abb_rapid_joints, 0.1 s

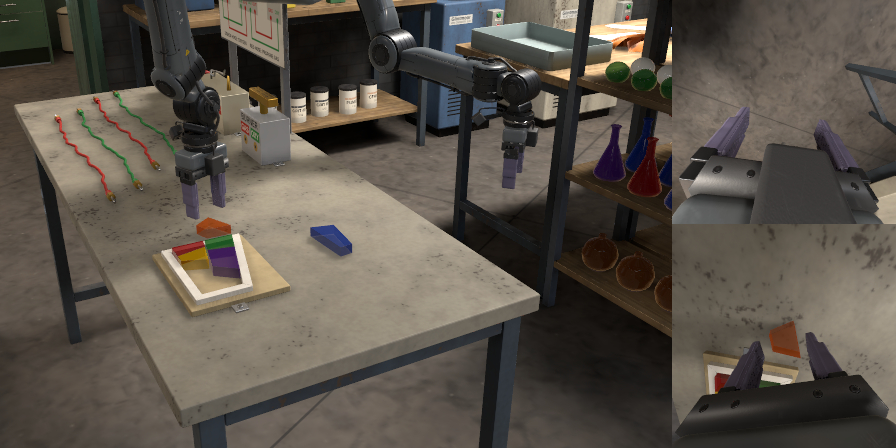R joints 6 101 -110 131 16 -30 96, -19 -426 56, 0 0 -100, 30 96 0, 59. L joints 18 -7 -21 72 1 -91 21, 506 59 11, 0 0 -100, 0 -100 0, 94. Torso joints 571. Base. Camera 727 -1632 674, -33 84 -43, 93 36 -1
T_ROB_R: MoveAbsJ [6.0,100.6,-109.9,131.3,15.7,-29.6,95.6], vmax, fine, tool0;
T_ROB_R: g_MoveTo 59.4;
T_ROB_L: MoveAbsJ [17.8,-7.0,-21.0,72.1,1.3,-91.1,20.8], vmax, fine, tool0;
T_ROB_L: g_MoveTo 94.0;
Set_torso [570.9];
Set_base [0.0,0.0,0.0];

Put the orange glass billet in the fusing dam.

T_ROB_R: MoveAbsJ [6.0,99.5,-109.8,130.3,15.7,-29.7,96.0], vmax, fine, tool0;
Set_base [-0.1,0.1,0.0];
